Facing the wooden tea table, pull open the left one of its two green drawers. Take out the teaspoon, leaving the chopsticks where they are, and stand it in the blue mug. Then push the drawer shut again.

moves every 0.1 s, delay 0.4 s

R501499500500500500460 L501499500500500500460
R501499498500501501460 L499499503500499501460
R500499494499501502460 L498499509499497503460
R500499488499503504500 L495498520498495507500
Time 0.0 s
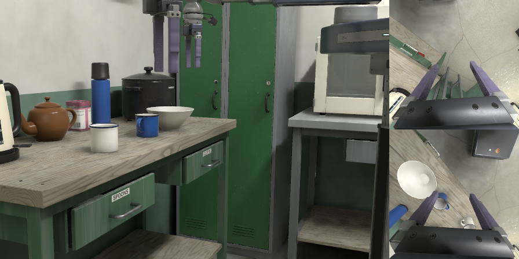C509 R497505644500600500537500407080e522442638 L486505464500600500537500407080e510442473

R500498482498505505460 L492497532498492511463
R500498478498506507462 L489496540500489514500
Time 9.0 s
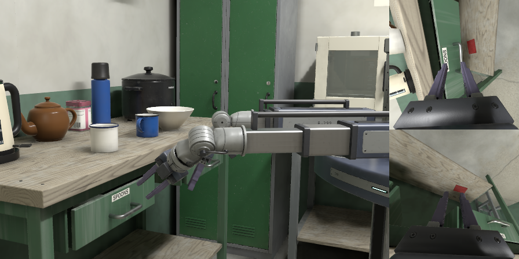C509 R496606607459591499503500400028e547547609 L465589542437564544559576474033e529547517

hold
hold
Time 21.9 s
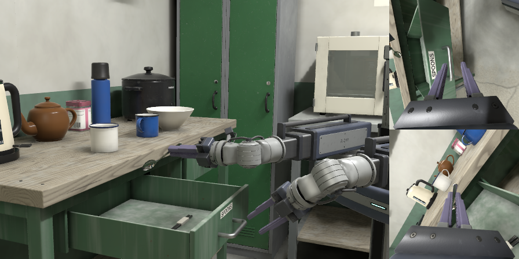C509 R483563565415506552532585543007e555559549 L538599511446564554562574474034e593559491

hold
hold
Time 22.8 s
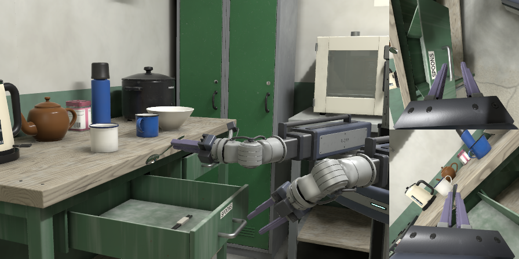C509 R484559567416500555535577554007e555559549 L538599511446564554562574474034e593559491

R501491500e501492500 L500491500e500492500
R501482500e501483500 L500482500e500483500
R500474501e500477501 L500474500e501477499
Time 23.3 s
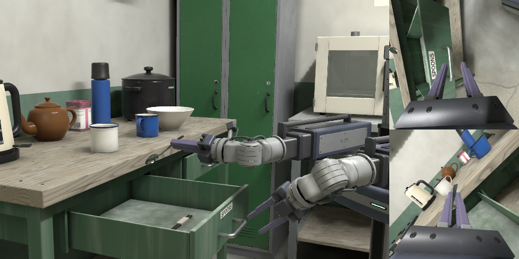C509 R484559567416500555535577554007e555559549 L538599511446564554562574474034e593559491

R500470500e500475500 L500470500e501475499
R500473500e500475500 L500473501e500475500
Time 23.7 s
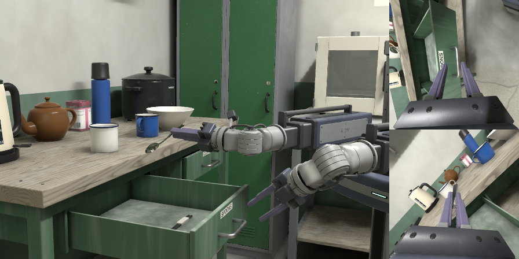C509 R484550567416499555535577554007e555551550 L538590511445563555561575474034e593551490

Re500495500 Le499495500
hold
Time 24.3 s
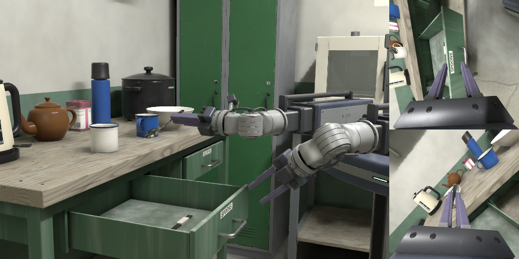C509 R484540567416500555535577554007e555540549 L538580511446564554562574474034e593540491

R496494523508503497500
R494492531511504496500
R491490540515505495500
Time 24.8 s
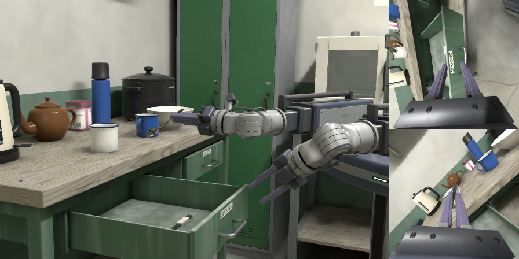C509 R484540570417499555536574556007e555540551 L538580511446564554562574474034e593540491

R488485549518506494500
R488484549518506494500
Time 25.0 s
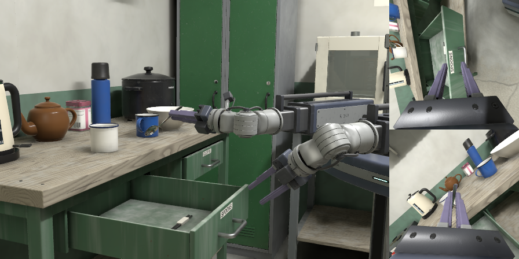C509 R482538577418497558540569561007e554540554 L538580511446564554562574474034e593540491

R487484548517506495500
R488484548517506495500
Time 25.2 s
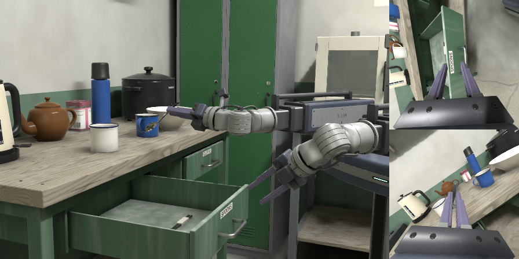C509 R480536586421493560546559566007e551540560 L538580511446564554562574474034e593540491

R488484549518506494500
R488485550518506493500
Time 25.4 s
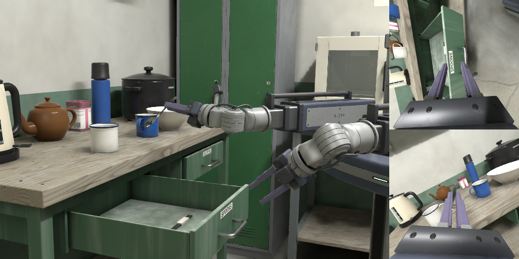C509 R477533595423489562551549571007e548540567 L538580511446564554562574474034e593540491

R489487550517506493500
R490492548514506491500
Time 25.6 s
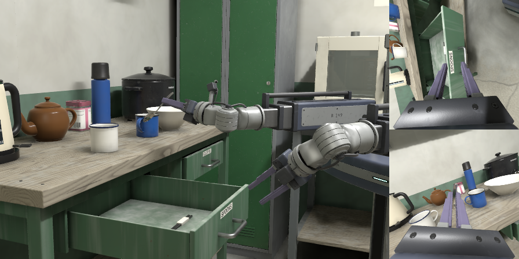C509 R475530605425484564555539574007e546540573 L538580511446564554562574474034e593540491

R491499545511505490500
R492510537505504488500
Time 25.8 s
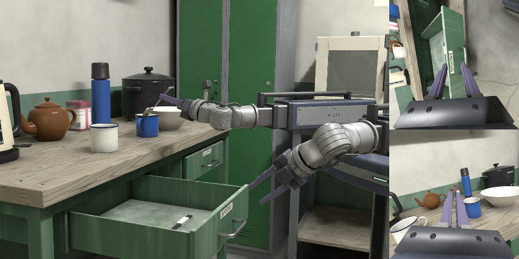C509 R472528614427480565560527576007e543540580 L538580511446564554562574474034e593540491

R492520528499503487500
R492528519494502487500
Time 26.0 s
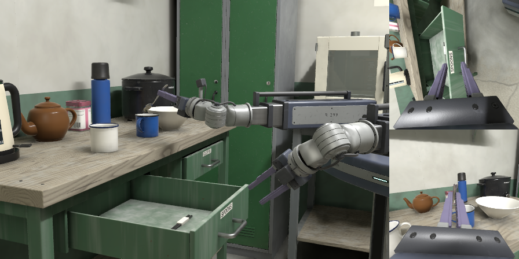C509 R470525624428476565564515576007e540540588 L538580511446564554562574474034e593540491

R492531512491500488500
R494529507491500490500
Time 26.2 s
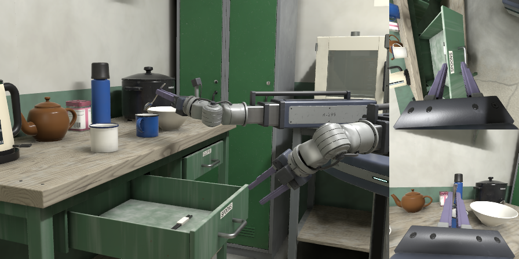C509 R468526633429477566567505574007e538540594 L538580511446564554562574474034e593540491

R495524504492500492500
R496518503494500494500
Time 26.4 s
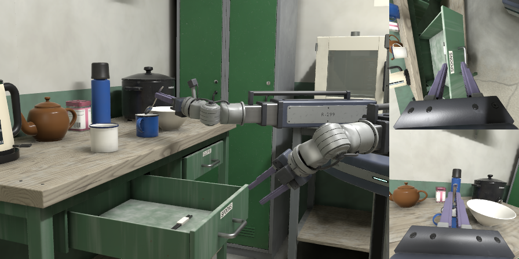C509 R467530638428484568568500573007e537540598 L538580511446564554562574474034e593540491

R497513503495500496500
R498508502497500497500
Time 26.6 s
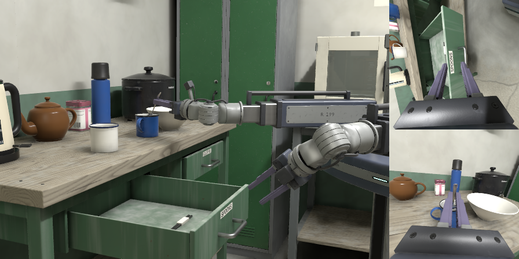C509 R465536640427493568568500573007e536540600 L538580511446564554562574474034e593540491

R499505501
R500502501499500499500
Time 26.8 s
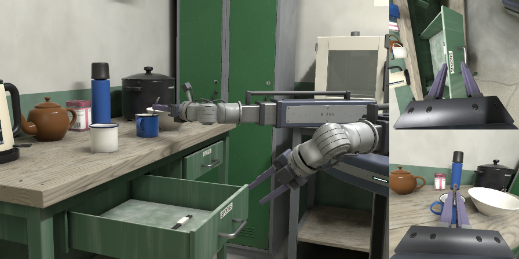C509 R464541640427500569569500573007e535540600 L538580511446564554562574474034e593540491

hold
hold
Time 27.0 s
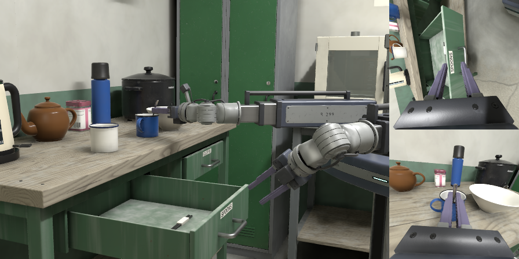C509 R463543641427504568568500573007e534540601 L538580511446564554562574474034e593540491

hold
hold
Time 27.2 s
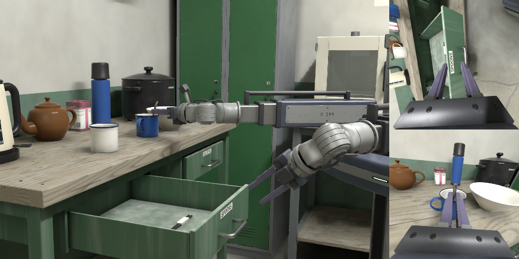C509 R463544641427506568568500573007e534540601 L538580511446564554562574474034e593540491

hold
hold
hold
hold
R500499499500500500525 L500499500500500500466
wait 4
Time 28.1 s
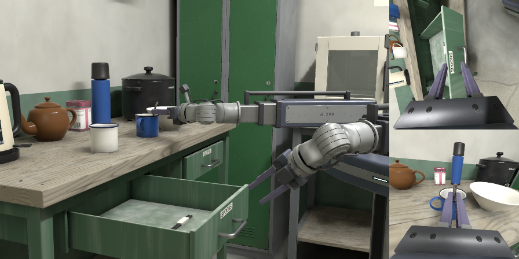C509 R463544641427506568568500573007e534540601 L538580511446564554562574474034e593540491

hold
hold
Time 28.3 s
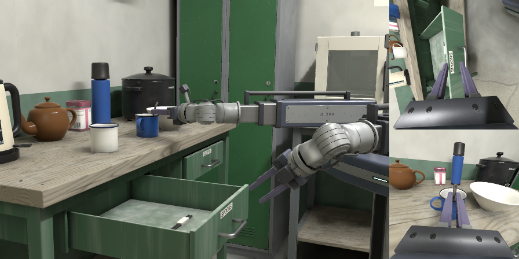C509 R463544641427506568568500573012e534540601 L538580511446564554562574474024e593540491

hold
R502498499 L499501500499500499500
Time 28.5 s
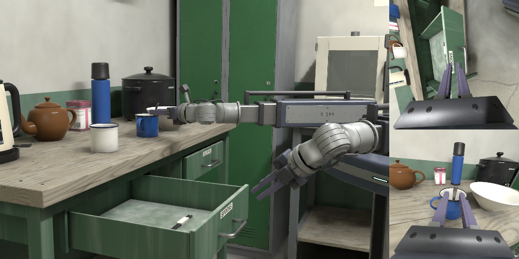C509 R463544641427506568568500573030e534540601 L538580511446564554562574474006e593540491

R505498496501500500500 L496504501497499499500
R512496489501500501500 L491509504494497497500
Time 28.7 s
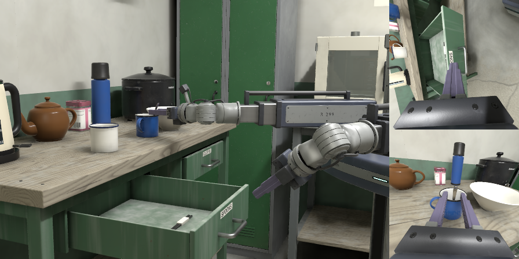C509 R463544641427506568568500573032e534540601 L538580511446564554562574474000e593540491

R520494481501500502500 L486514507491495496500
R526493472502499502540 L482518509488494494500
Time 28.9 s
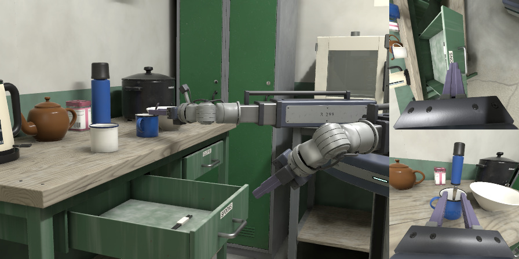C509 R463544641427506568568500573032e534540601 L538580511446564554562574474000e593540491

R529492465502498502540 L480521509486492492500
R524493460502494502540 L479521510485491491500
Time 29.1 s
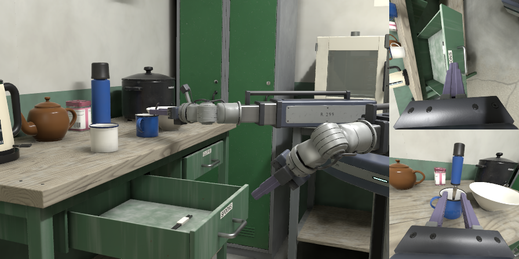C509 R464544640427506568568500573032e534540601 L537581512446566552563573473000e592540491

R514495456501490501540 L478519510486492491500
R505497460501488501539 L473514512489494493500
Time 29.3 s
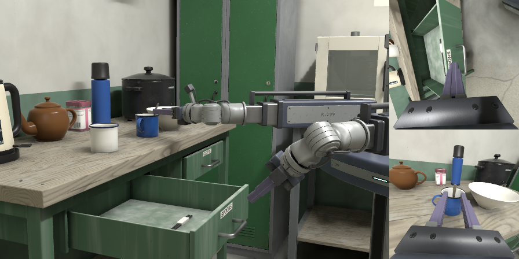C509 R469543636427504568568500573032e538540598 L534584513447571546566569470000e590540495

R500498469500490500500 L466509514492496495500
R499499481500493500500 L458505518495497497500
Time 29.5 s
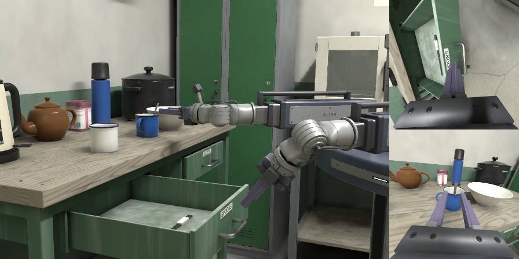C509 R474541629426502567567500574036e544540594 L530589515449578536571562468000e586540500

R498500492 L449502521
L444501524
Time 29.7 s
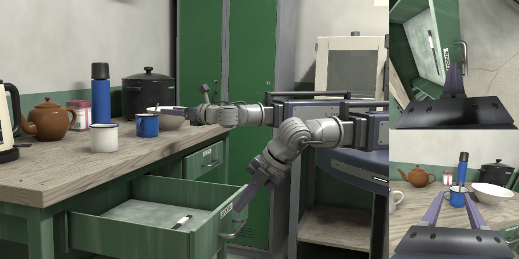C509 R477541621421501561561500579054e549540590 L526592517452584526577555466000e581540507

L442500525
L442499525
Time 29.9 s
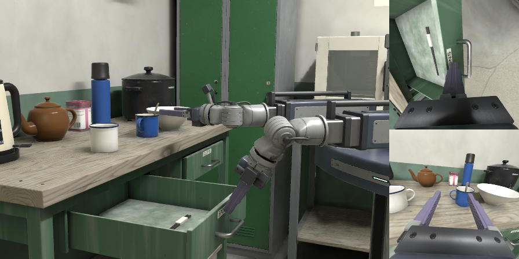C509 R477540615417500556556500583072e552540588 L519594520454586521579551466000e574540511

L442499525
L443499524
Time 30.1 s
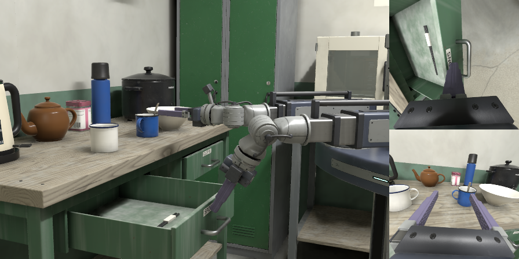C509 R477540614416500555555500584080e553540587 L510594524454587519580550466000e566540515

L442499525
L443499524
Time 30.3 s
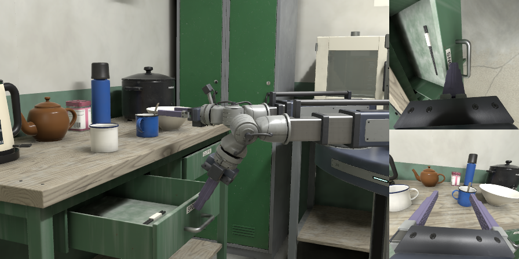C509 R477540614416501555555500584080e552540587 L499594528454587519580549466000e555540518

L444499524
L447499523
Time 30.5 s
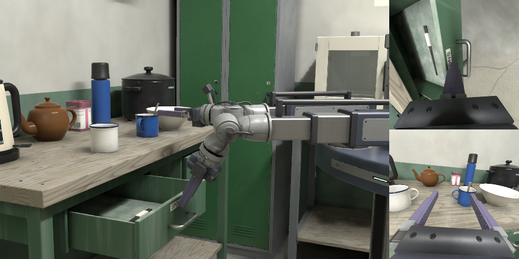C509 R477540614416501555555500584080e552540587 L489594533454587519580549466000e545540522

L451499521
L459499517
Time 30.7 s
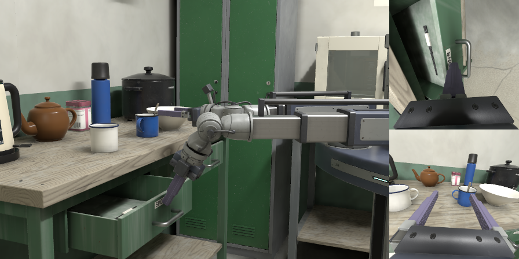C509 R477540614416501555555500584080e552540587 L478594537454587519580549466000e534540526

L467499514
L475499510
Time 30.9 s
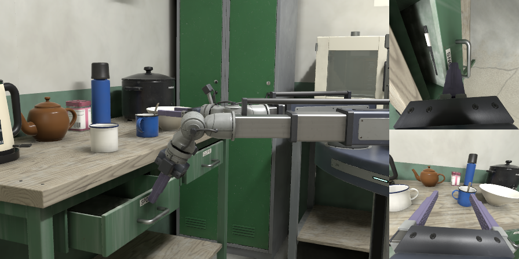C509 R477540614416501555555500584080e552540587 L468594542454587519580549466000e524540529

L481499508
L487499505
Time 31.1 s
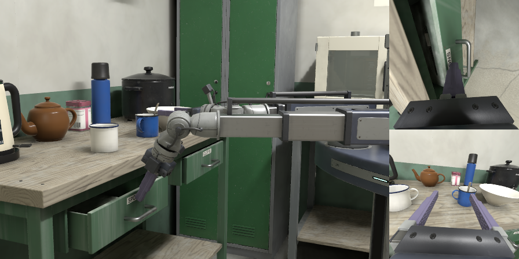C509 R477540614416501555555500584080e552540587 L460594545454587519580549466000e515540533

L491499503
L494499502
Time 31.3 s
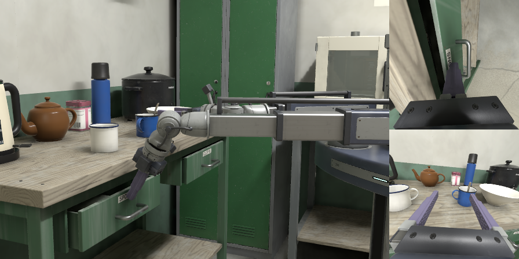C509 R477540614416501555555500584080e552540587 L454594548454587519580550466000e508540535

hold
L499498500
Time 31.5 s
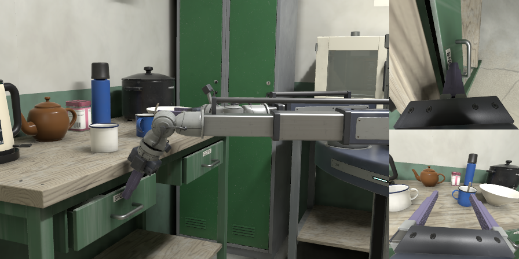C509 R477541614416501555555500584080e552540587 L451594549454587519580550466000e505540536

L505498497501500502500
L519496491501500503500
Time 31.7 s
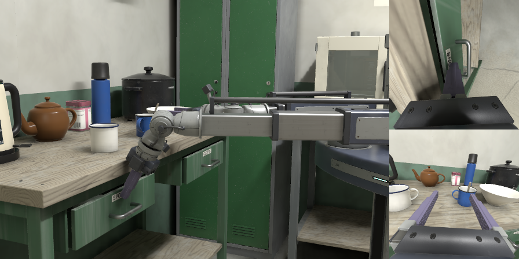C509 R477540614416500555555500584080e552540587 L450594549455587519580549466000e504540537

L536494483502500504500
L547492479503500505540
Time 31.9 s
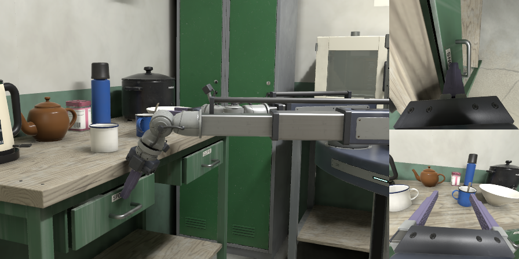C509 R477540614416500555555500584080e552540587 L450594549455587519580549466000e503540537

L550492478503500505540
L544493481502500505540
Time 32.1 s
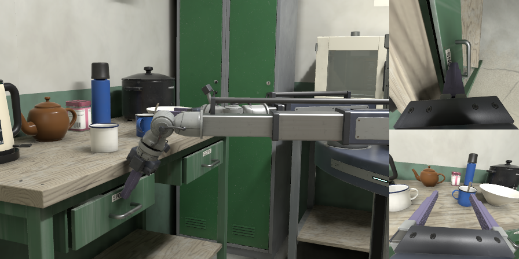C509 R476541614416501555555500584080e552540587 L451594549454586520579550466000e504540536

L533494485501500504540
L519496491501500502540
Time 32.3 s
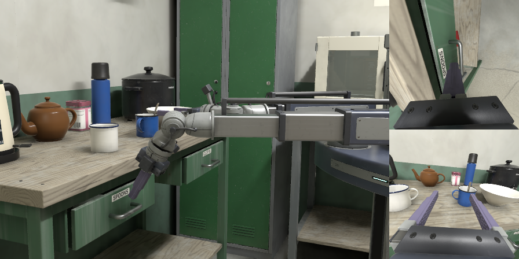C509 R476541614416501555555500584080e552540588 L459593546451585521578553467000e512540534

L508498496500500500540
L501499499500500500540
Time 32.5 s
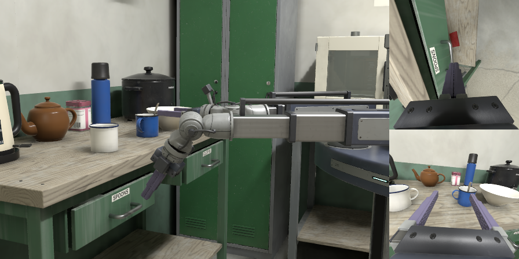C509 R476541614416501555555500584080e552540587 L468592542448583522576556468004e523540529

L500499500500500500540
L500499500500500500536
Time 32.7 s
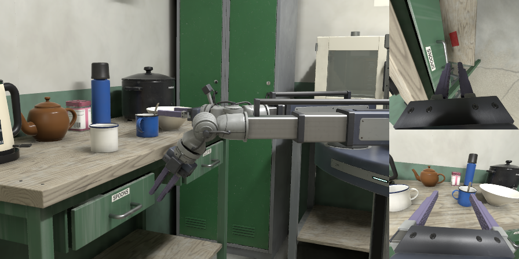C509 R476541614416501555555500584080e552540587 L474591539446581523574559468022e532540526

hold
hold
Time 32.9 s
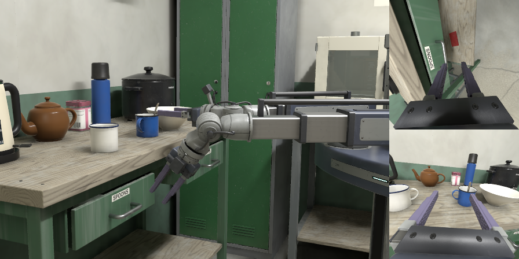C509 R476541614416501555555500584080e552540587 L475591538446581523574559468040e534540525

hold
hold
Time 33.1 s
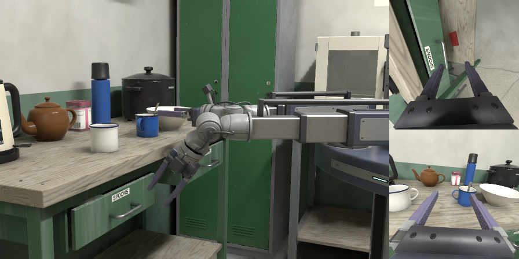C509 R476541614416501555555500584080e552540587 L475591538446581523574559468058e534540525

hold
hold
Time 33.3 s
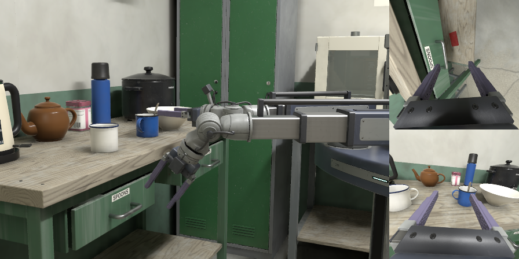C509 R476541614416501555555500584080e552540587 L475591538446581523574559468076e534540526

hold
hold
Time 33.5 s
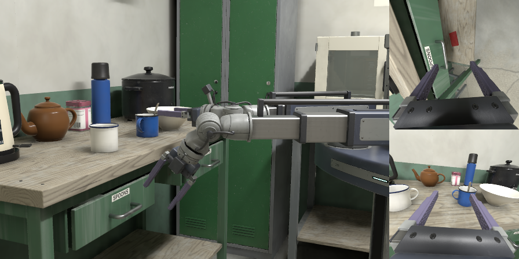C509 R476541614416501555555500584080e552540587 L475591538446581523574559468080e534540526

hold
hold
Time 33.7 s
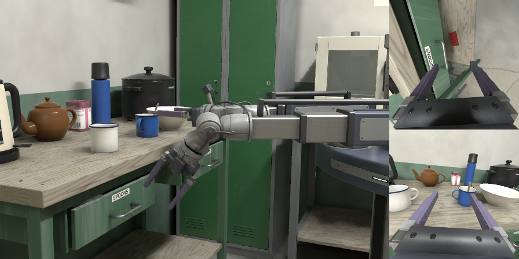C509 R476541614416501555555500584080e552540587 L475591538446581523574559468080e534540526

hold
hold
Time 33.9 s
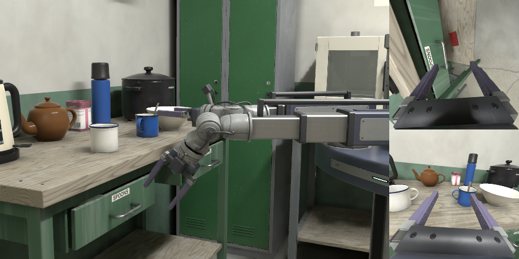C509 R476541614416501555555500584080e552540587 L475591538446581523574559468080e534540526

hold
hold
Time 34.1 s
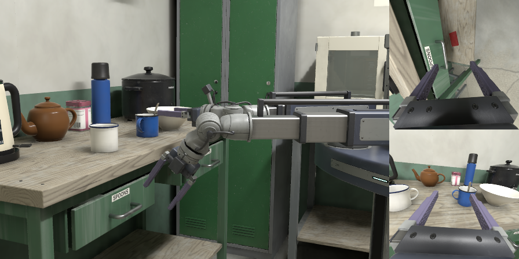C509 R476541614416501555555500584080e552540587 L475591538446581523574559468080e534540526

done
